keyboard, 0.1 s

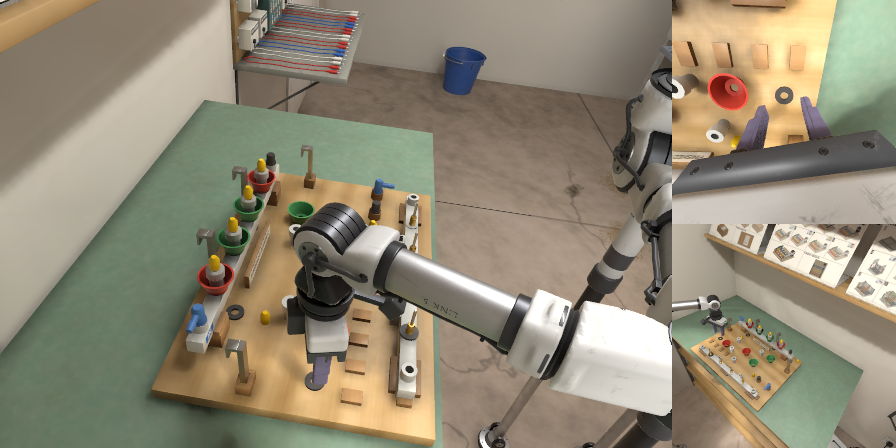R 25 575 393, 0 100 0, 12 0 -99, 44. Base. Camera 652, 6 64 77, 100 -9 0

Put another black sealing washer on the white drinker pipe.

> f4
